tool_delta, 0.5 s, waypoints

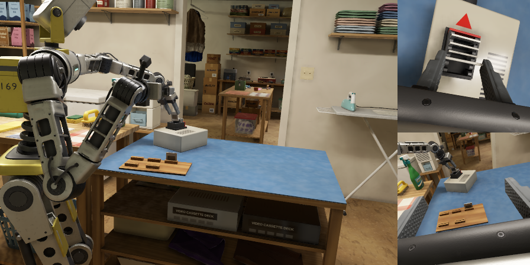R -137 118 1084, 19 7 98, 98 -1 -19, 110. L -120 317 1844, 40 85 33, 79 -13 -60, 49. Base. Camera 1280, 1 22 97, 100 -5 0

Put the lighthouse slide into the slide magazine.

R500500500 L494498510502500502497 B500500500
